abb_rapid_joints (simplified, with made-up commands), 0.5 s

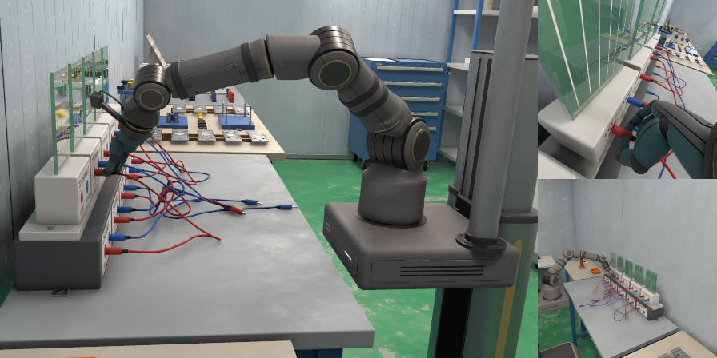R joints -37 46 -47 75 5 50 108, 631 -8 125, 46 18 -87, -6 -97 -23, 1, tips 14 28 90, 16 47 91, 6 38 53. Torso joints 537. Base. Camera 504 1139 439, -16 -95 -26, -99 15 5
MoveAbsJ [-37.1,46.2,-47.3,75.4,5.2,50.2,107.9], v10, fine, tool0;
g_MoveTo 1.4;
Set_thumb [13.6,28.4,89.9];
Set_index [15.5,47.0,90.9];
Set_middle [5.7,37.9,52.8];
Set_torso [537.3];
Set_base [0.0,0.0,0.0];

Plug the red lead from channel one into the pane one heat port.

MoveAbsJ [-32.6,45.3,-43.7,73.1,8.6,51.1,105.5], v40, fine, tool0;
g_MoveTo 0.0;
Set_thumb [17.9,46.2,80.1];
Set_index [19.5,30.2,79.1];
Set_middle [5.7,37.9,52.2];
Set_base [0.1,-0.2,0.0];
